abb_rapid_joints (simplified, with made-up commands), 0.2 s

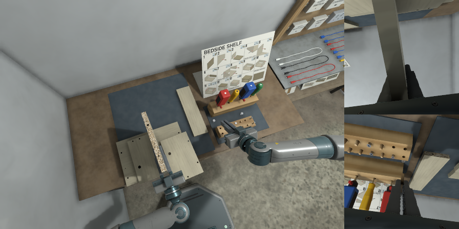R joints 42 53 -84 128 2 -75 86, 551 -248 990, 71 0 -70, 0 100 0, 6. L joints 25 31 -90 117 115 91 -86, 520 107 1048, 100 5 1, -5 100 0, 18. Torso joints 930. Base. Camera 390 85 1810, 33 -11 -94, -32 -95 0
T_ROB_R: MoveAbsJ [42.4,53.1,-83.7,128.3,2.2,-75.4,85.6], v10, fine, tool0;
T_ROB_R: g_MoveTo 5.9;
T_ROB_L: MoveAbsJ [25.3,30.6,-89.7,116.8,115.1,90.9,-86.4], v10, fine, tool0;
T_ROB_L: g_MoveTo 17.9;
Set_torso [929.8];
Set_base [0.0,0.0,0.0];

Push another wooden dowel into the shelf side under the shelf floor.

T_ROB_R: MoveAbsJ [42.5,53.0,-83.7,128.3,2.3,-75.4,85.6], v40, fine, tool0;
T_ROB_R: g_MoveTo 0.2;
T_ROB_L: MoveAbsJ [24.6,29.9,-89.8,116.8,114.4,91.3,-86.5], v20, fine, tool0;
T_ROB_L: g_MoveTo 0.0;
Set_base [5.7,3.9,0.0];
